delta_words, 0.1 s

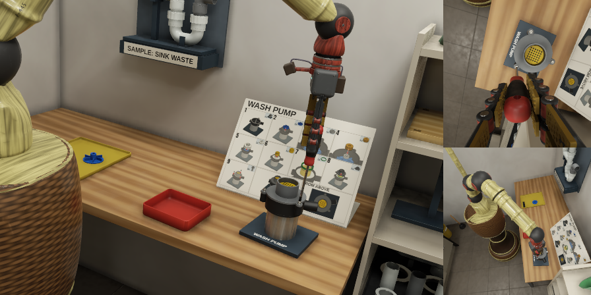R 256 371 1071, 0 100 0, 14 0 99, 30. Base. Camera 666, 4 36 93, 99 -11 0

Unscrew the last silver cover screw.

R left 1 down 2 ccw 30 close 9
